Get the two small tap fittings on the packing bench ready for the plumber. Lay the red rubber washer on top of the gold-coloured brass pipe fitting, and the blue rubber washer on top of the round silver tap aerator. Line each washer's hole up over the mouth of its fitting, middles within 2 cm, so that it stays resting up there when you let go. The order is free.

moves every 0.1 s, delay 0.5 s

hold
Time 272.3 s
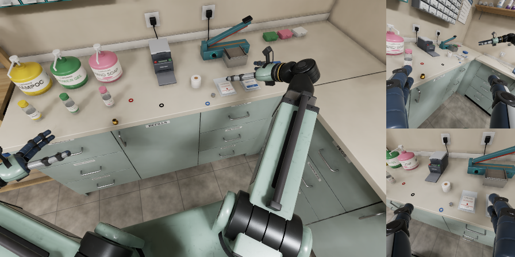C556 R549625403450554568582505557126t500425646i512574647m488574647e569596340 L390632327565514574575474439126t500575645i512426647m488426647e374621273

L500499500
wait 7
L500500501t500499500i500501500m500501500
L502500502498499502500t500488500i500512500m500512500
L504500506495498504500i500512500m500512500
L505500517491497507500t500489500i500511500m500511500
L506502529489496508500t500492499i500511499m500511499
L508504540488496509500t500494500i500511500m500511500
R500499501 L511506546488496509500t500494500i500511500m500511500
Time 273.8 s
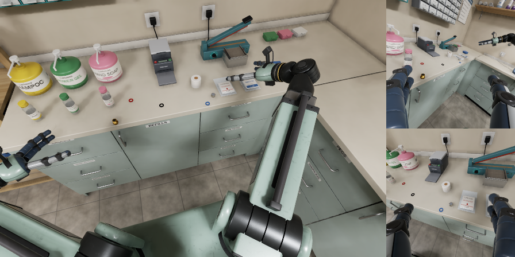C556 R549625403450554568582505557126t500425646i512574647m488574647e569596340 L390633327565514574575474439126t500575645i512426647m488426647e374621273

L515507548489496509500t500494500i500512499m500512499
L519509548489496509500t500493499i500512495m500512495
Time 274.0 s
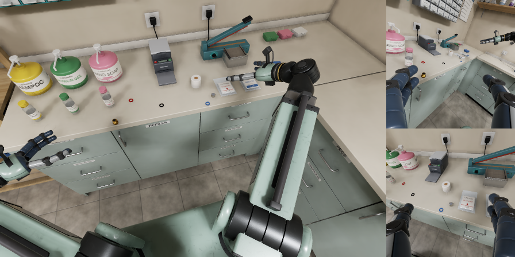C556 R549625403450554568582505557126t500425646i512574647m488574647e569596340 L391633328564518575576474441110t500564646i512437647m488437647e375620273

L522510546490495509500t500492500i500512491m500512491
L525511544489495509500t500492500i500514485m500514485
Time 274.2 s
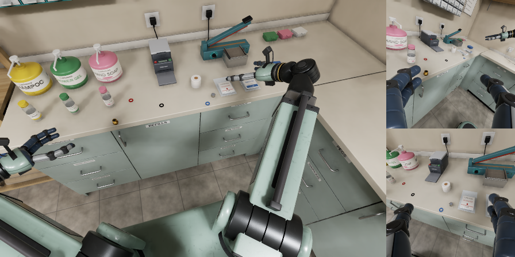C556 R549625403450554568582505557126t500425646i512574647m488574647e569596340 L392633332562524575578474443104t500561646i512440647m488440647e377617276

L527512542489495509500t500491497i500512488m500512488
L529513540488495509500t500491494i500511493m500511493
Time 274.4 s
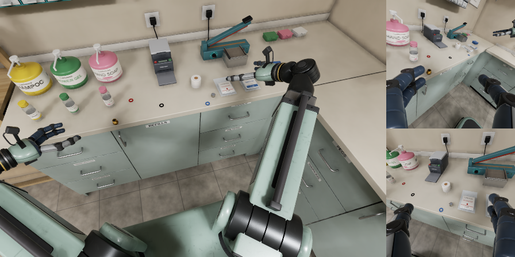C556 R549624403450554568582505557126t500425646i512574647m488574647e569596340 L394635341558535574581474448091t500557646i512449647m488449647e379614282

L532515537488495510500t500491490i500510498m500510498
L533517533488495510500t500487486i500506499m500506499
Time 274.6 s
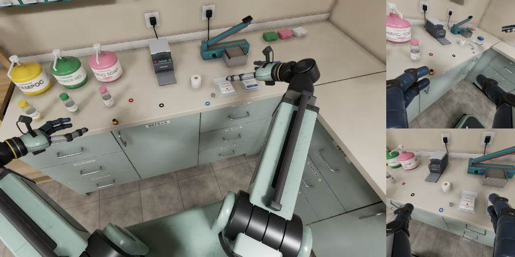C556 R549624403450554568582505557126t500425646i512574647m488574647e569596340 L397637349555542572584476451077t500552645i512458644m488458644e383612289

L533519528487495511500t500489490i500505500m500505500
L531521525487495511500t500491494
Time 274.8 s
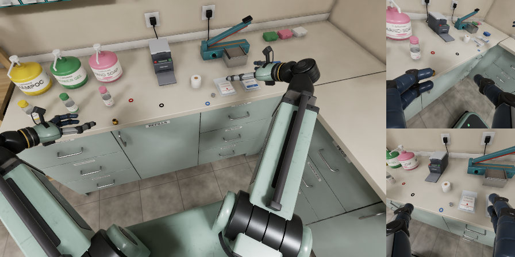C556 R549624403450554568582505557126t500425646i512574647m488574647e569596340 L400638354552547571585477454068t500549646i512464638m488464638e388610295

L523520529487495511500t500494498i500502500m500502500
L515520537487496510500t500495500
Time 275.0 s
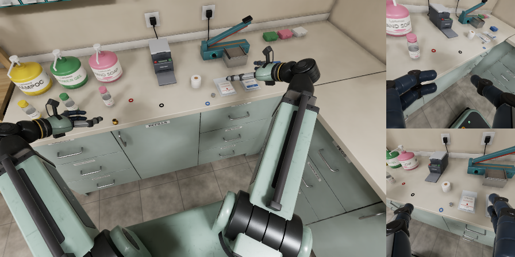C556 R549624403450554568582505557126t500425646i512574647m488574647e569596340 L406641363546556568588478458052t500541642i512472631m488472631e393608301

L508519544487496510500t500495500
L504520548487495510500t500495499i500502499m500502499
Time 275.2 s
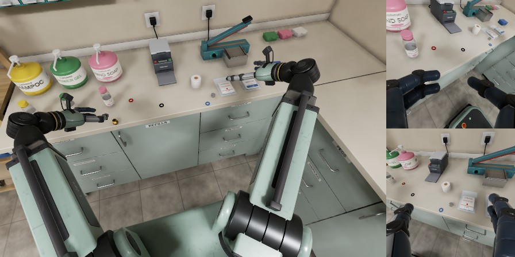C556 R549624403450554568582505557126t500425646i512574647m488574647e569596340 L411644368541564565591481462039t500533633i512477631m488477631e400607307

L503520548487495510500t500497500i500501500m500501500
L503521548488495510500t500499499i500502499m500502499
